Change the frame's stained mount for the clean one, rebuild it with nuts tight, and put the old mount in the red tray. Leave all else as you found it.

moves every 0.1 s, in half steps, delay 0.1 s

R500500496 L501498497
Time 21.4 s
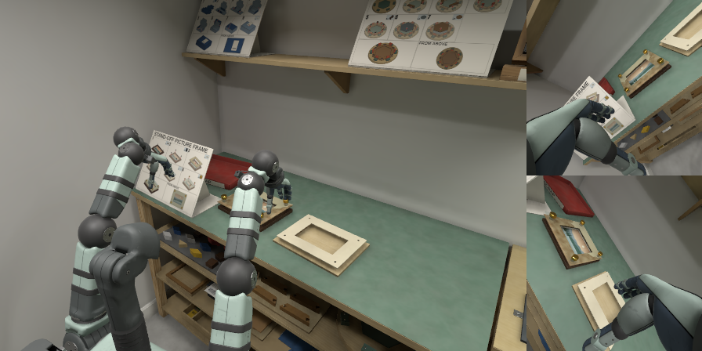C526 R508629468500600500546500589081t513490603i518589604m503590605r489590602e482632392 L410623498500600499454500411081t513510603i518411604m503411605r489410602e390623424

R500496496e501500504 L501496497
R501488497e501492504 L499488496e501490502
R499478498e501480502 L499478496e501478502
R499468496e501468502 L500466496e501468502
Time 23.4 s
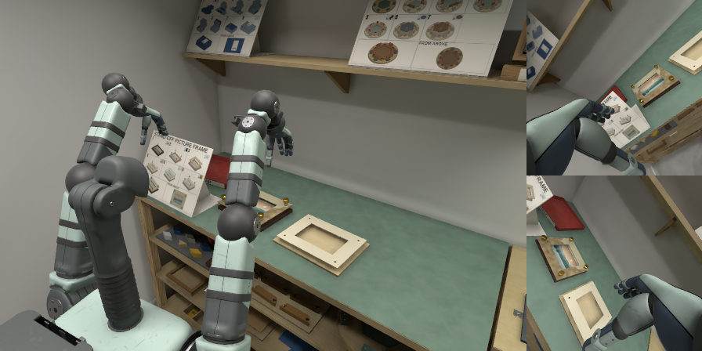C526 R508588468500600499546501589081t513490603i518589604m503590605r489590602e484596395 L410582498500600499454499411081t513510603i518411604m503411605r489410602e391585425

R500460496e500460500 L501460497e501460504
R500460496e499458498 L500460496e501460502
R500462496e495454493 L500462496e500458500
R500470496e487444484 L500468496e496456495
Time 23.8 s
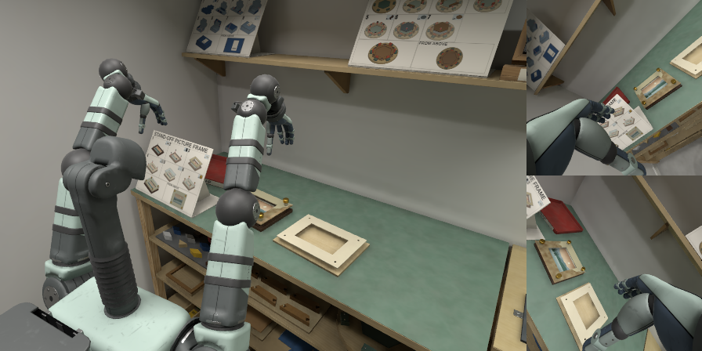C526 R508580468500600499547501589081t513490603i518589604m503590605r489590602e484586394 L410574498500600499454500411081t513510603i518411604m503411605r489410602e391576425

R499480496e489458487 L500480496e497468497
L499490496e500488500
hold
hold
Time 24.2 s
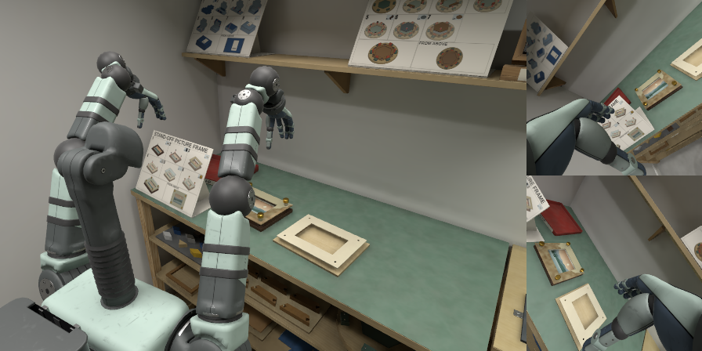C526 R508577468500600499546501589081t513490603i518589604m503590605r489590602e482581392 L410571498500600499454500411081t513510603i518411604m503411605r489410602e390572424

hold
hold
hold
R500494494e501496502 L500492496
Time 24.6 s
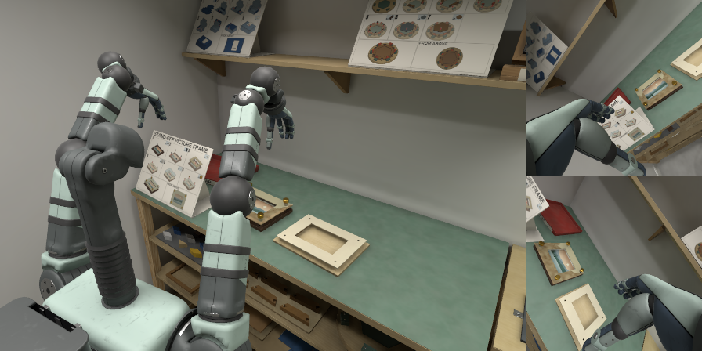C526 R508577468500600499546500589081t513490603i518589604m503590605r489590602e482581392 L410571498500600499454500411081t513510603i518411604m503411605r489410602e390572424

R500486496e501488504 L501484497e504488505
R501474497e503478503 L501474497e501476504
R501464497e503468503 L500464496e501466504
R500454496e505466509 L500454496e504462505
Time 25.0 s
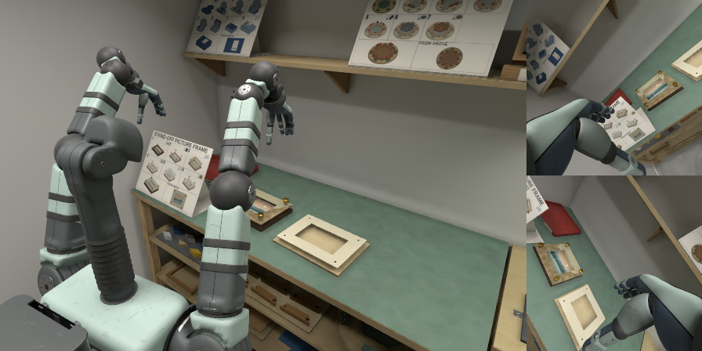C526 R508571468500600499546500589081t513490603i518589604m503590605r489590602e482576392 L410565498500600499454500411081t513510603i518411604m503411605r489410602e390567424

R500448494e512474521 L500446496e507462512
R500450496e514474518 L500450496e506464510
R501458497e508468510 L501456497e503462507
R500460496e504464505 L499458498e502462506
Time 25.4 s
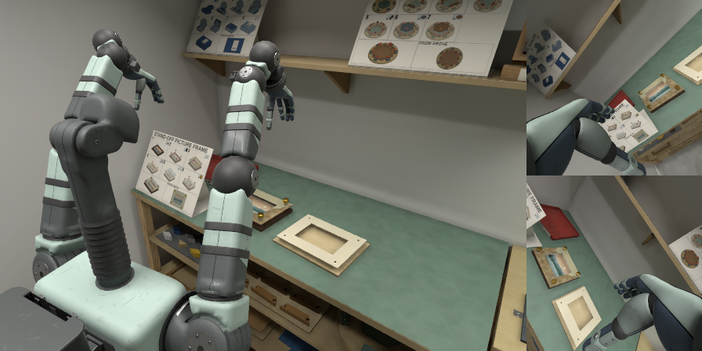C526 R508562468500600499546500589081t513490603i518589604m503590605r489590602e484569394 L410556498500600499454499411081t513510603i518411604m503411605r489410602e391558425

R498458494e504464505 L499456496e502462506
R498456494e507466508 L499456496e502462506
R500460496e501462502 L500460496e501460504
R503460497e501460502 L501460497e501460504
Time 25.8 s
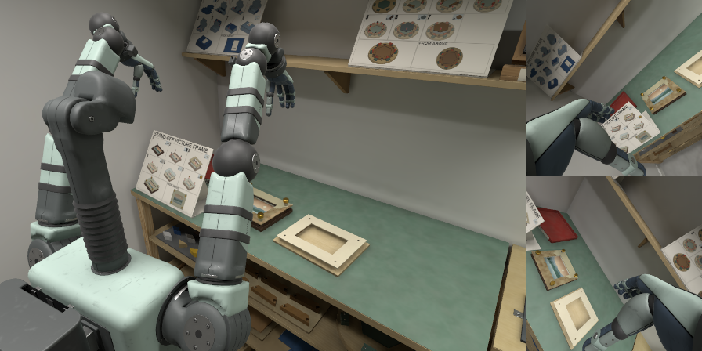C526 R508552468500600499547501589081t513490603i518589604m503590605r489590602e484560395 L410546498500600499454499411081t513510603i518411604m503411605r489410602e391549425

R500458496e501460504 L500456496e502460506
R500458496e504462505 L500454496e502460506
R499458496e503462503 L500456496e501460504
R500458496e501460502 L500458496e501460504
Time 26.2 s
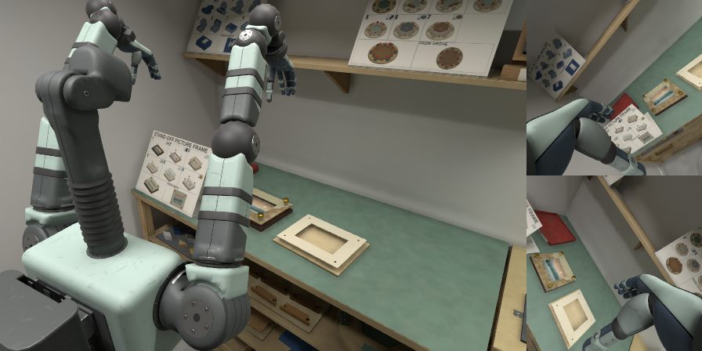C526 R508543468500600499546501589081t513490603i518589604m503590605r489590602e484551395 L410537498500600499454499411081t513510603i518411604m503411605r489410602e391540425

R500460494e497456497 L500460496e501460502
R498460494e500460500 L500458496e501462504
R500460494e503464503 L499458496e502462506
R500460496e501462504 L499460498e502462506
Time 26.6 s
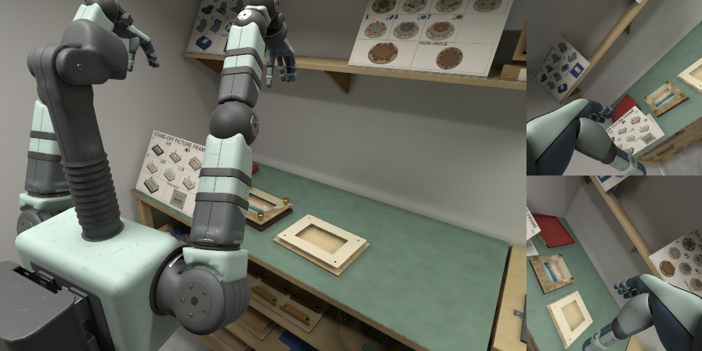C526 R508534468500600499546500589081t513490603i518589604m503590605r489590602e484542394 L410528498500600499454500411081t513510603i518411604m503411605r489410602e391531425

R501460497e501460502 L501460497e501460504
R500464496e493452492 L500462496e500458500
R500472494e486442480 L500470496e495456493
R498482494e490462487 L500482494e497472497
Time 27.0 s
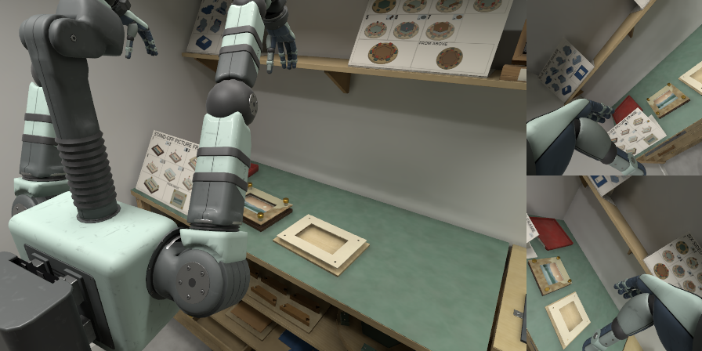C526 R508527468500600499546501589081t513490603i518589604m503590605r489590602e482531392 L411521498500600499454499411081t513510603i518411604m503411605r489410602e390522424

R500492494e500490500
Re502506506
hold
R501500497 L502498499
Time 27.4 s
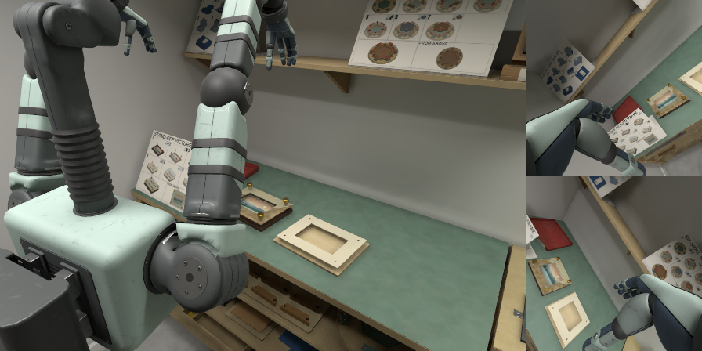C526 R508526468500600499546501589081t513490603i518589604m503590605r489590602e482529392 L410520498500600499454499411081t513510603i518411604m503411605r489410602e390520424

hold
E497501
E479509
E448521
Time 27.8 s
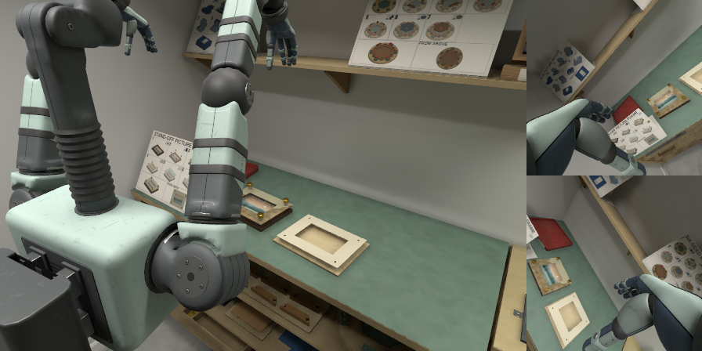C526 R508526468500600499546500589081t513490603i518589604m503590605r489590602e482529391 L410520498500600499454500411081t513510603i518411604m503411605r489410602e390520424

E417534
E398542
E401541
E423532
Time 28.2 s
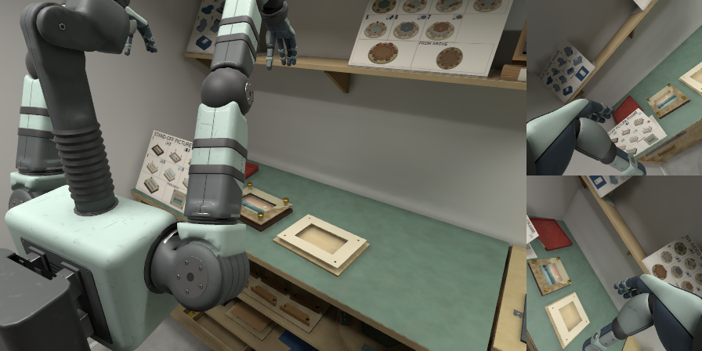C526 R508526468500600499546501589081t513490603i518589604m503590605r489590602e482529392 L410520498500600499454499411081t513510603i518411604m503411605r489410602e390520424

hold
hold
hold
hold
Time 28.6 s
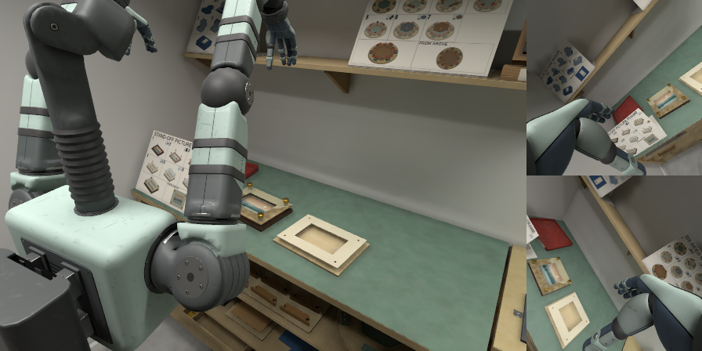C526 R508526468500600499546500589081t513490603i518589604m503590605r489590602e482529391 L410520498500600499454500411081t513510603i518411604m503411605r489410602e390520424

hold
hold
hold
B501501500
B505505500
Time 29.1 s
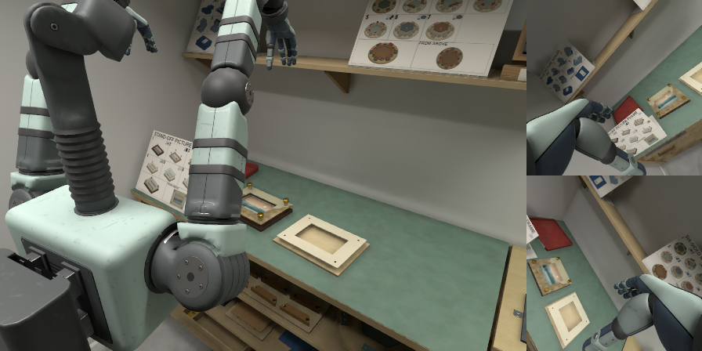C526 R508526468500600499546501589081t513490603i518589604m503590605r489590602e482529392 L410520498500600499454499411081t513510603i518411604m503411605r489410602e390520424

B511512500
B518518499
B524524499
B530530499
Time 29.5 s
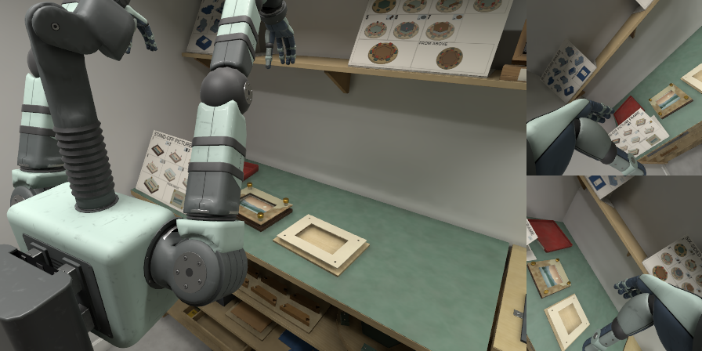C526 R506526474500600500547500588081t513490603i518589604m503590605r489590602e479530402 L409519504500600500454500411081t513510603i518411604m503411605r489410602e387520434

B535536499
B539540498
B542543498
B545546498
